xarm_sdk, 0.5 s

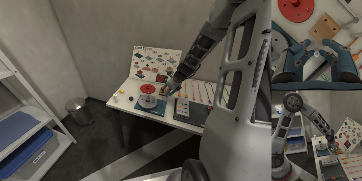R 820 -145 56, 34 8 -94, 23 -97 0, 31, tips 18 -23 146, 18 23 146, -18 13 148, -18 -13 148. Base. Head -10 39. Camera 321 175 514, 77 -14 -63, -17 -98 0
arm.set_servo_cartesian([819.8, -144.8, 56.1, -179.9, -20.2, 13.4])
arm.set_gripper_position(206)
arm.move_thumb(18.4, -23.5, 146.2)
arm.move_index(18.4, 23.1, 146.4)
arm.move_middle(-18.4, 13.4, 148.3)
arm.move_ring(-18.4, -13.0, 148.2)
base.move(0.0, 0.0, 0.0)
head.move(-10.0, 38.8)

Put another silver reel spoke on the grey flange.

arm.set_servo_cartesian([818.8, -144.5, 65.6, -179.9, -20.2, 14.4])
arm.set_gripper_position(207)
arm.move_thumb(18.4, -23.6, 146.3)
arm.move_index(18.4, 22.7, 145.9)
arm.move_middle(-18.4, -12.6, 135.3)
arm.move_ring(-18.4, 9.3, 136.9)
base.move(-0.2, 0.0, 0.0)
